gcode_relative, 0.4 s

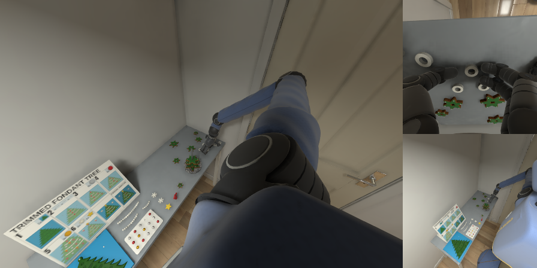R 493 -733 8, 21 0 -98, 8 100 1, 45, tips 0 -36 162, 15 31 161, -15 31 162. Base. Head -55 43. Camera 101 -80 899, 42 -60 -68, -82 -57 0

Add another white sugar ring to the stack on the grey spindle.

G91 G1 X-0.4 Y0.9 Z-3.6 A0.0 B0.0 C0.0 S34.3
M100 (thumb) 0.0 5.3 -1.8
M100 (index) 0.0 -1.1 -0.1
M100 (middle) 0.0 -2.1 0.2
